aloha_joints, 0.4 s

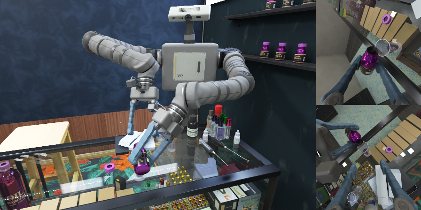R joints 115 41 -117 110 -127 75 -115, 612 -191 1028, 50 -2 -87, -18 -98 -9, 77. L joints 79 -1 -75 51 -123 54 -103, 758 -174 1009, 49 -57 -67, -44 50 -75, 41. Camera 1200 -75 1355, -93 -9 -35, -9 100 -2
[1.385, -0.024, -1.308, 0.887, -2.148, 0.948, -1.794, 0.33, 2.002, 0.717, -2.045, 1.927, -2.221, 1.316, -2.010, 0.62]

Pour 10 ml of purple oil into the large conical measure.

[1.385, -0.024, -1.308, 0.888, -2.148, 0.949, -1.793, 0.26, 2.002, 0.717, -2.045, 1.927, -2.221, 1.316, -2.010, 0.62]
